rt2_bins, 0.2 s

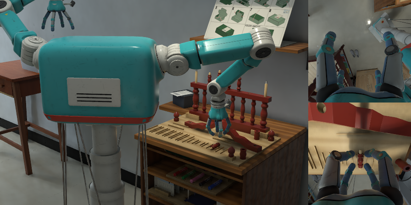R 215 -460 77, 9 -7 -99, -98 -17 -8, 35, tips 0 -24 123, 24 0 123, 0 25 123, -24 0 124. L 439 312 505, 0 0 -100, 0 -100 0, 126, tips 0 73 123, 73 0 123, 0 -73 123, -73 0 123. Base. Camera -1501 -368 746, 95 11 -30, 11 -99 -1

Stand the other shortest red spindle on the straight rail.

0 117 134 122 136 141 128 183 128 128 128 128 128 128 128 128 128 128 128 128 128 128 128 128 128 128 0 128 128 128 128 128 128 128 128 128 128 128 128 128 128 128
